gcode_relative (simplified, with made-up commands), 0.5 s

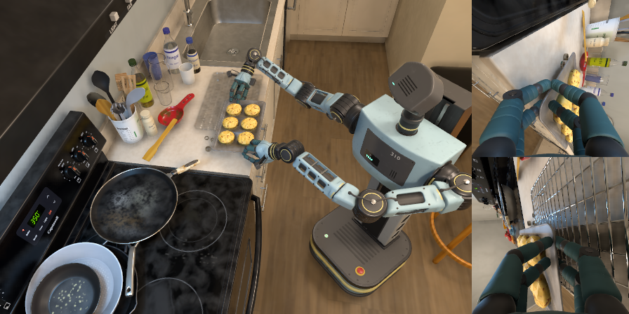R 320 -647 971, 76 38 -53, -45 -27 -85, 0, tips 19 -3 129, 19 9 132, -19 8 131, -19 -6 130. L 449 -365 973, 30 -78 -54, 16 -52 84, 0, tips 19 7 130, 19 -6 130, -19 -13 131, -19 4 129. Camera 903 354 2001, -30 -55 -78, -82 56 -8

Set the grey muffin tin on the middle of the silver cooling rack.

T1 G91 G1 X0.0 Y-0.1 Z-0.1 A0.0 B1.2 C0.1 S0.0
T1 M100 (ring) 0.0 1.0 -1.0
T2 G91 G1 X0.1 Y-0.1 Z-1.8 A0.3 B1.2 C0.1 S0.0
